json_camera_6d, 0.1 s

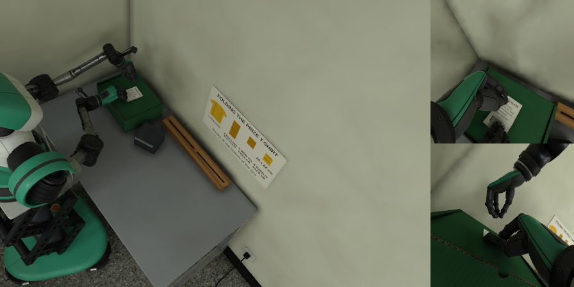R -473 -250 1763, 50 4 87, 65 -67 -34, 0, tips 15 40 123, 21 51 125, 4 52 124, -12 47 121, -28 49 109. L -415 -332 1763, 27 77 58, 5 59 -81, 0, tips 15 -41 125, 21 -53 125, 4 -53 125, -12 -52 121, -28 -53 109. Base. Camera 1534, 19 -53 -82
{"right": {"position": [-0.473, -0.250, 1.763], "rotation": [-0.569, -0.737, 0.363, 0.654, -0.674, -0.344], "gripper": 0.000, "thumb": [0.015, 0.040, 0.123], "index": [0.021, 0.051, 0.125], "middle": [0.004, 0.052, 0.124], "ring": [-0.012, 0.047, 0.121], "little": [-0.028, 0.049, 0.109]}, "left": {"position": [-0.415, -0.332, 1.763], "rotation": [0.960, -0.251, -0.123, 0.050, 0.588, -0.807], "gripper": 0.000, "thumb": [0.015, -0.041, 0.125], "index": [0.021, -0.053, 0.125], "middle": [0.004, -0.053, 0.125], "ring": [-0.012, -0.052, 0.121], "little": [-0.028, -0.053, 0.109]}, "base": [0.000, 0.000, 0.000]}

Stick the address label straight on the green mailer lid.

{"right": {"position": [-0.474, -0.247, 1.767], "rotation": [-0.569, -0.740, 0.359, 0.665, -0.670, -0.329], "gripper": 0.000, "thumb": [0.016, 0.051, 0.118], "index": [0.020, 0.041, 0.121], "middle": [0.005, 0.048, 0.122], "ring": [-0.012, 0.047, 0.120], "little": [-0.028, 0.050, 0.109]}, "left": {"position": [-0.402, -0.316, 1.776], "rotation": [0.969, -0.212, -0.127, 0.023, 0.589, -0.808], "gripper": 0.000, "thumb": [0.016, -0.056, 0.120], "index": [0.021, -0.046, 0.123], "middle": [0.004, -0.050, 0.124], "ring": [-0.012, -0.051, 0.121], "little": [-0.027, -0.053, 0.109]}, "base": [0.000, 0.000, 0.000]}
